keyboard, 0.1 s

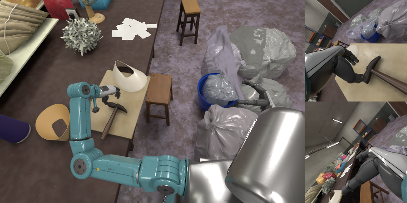R 367 583 367, -90 -4 44, 44 0 90, 96, tips 15 -12 123, 21 106 124, 4 106 125. L -257 686 407, -10 99 5, -71 -3 -71, 46, tips 15 -16 125, 21 -78 126, 4 -78 125. Camera 785, -5 87 49, 100 6 0

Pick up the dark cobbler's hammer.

R> f7 w2 L> f4
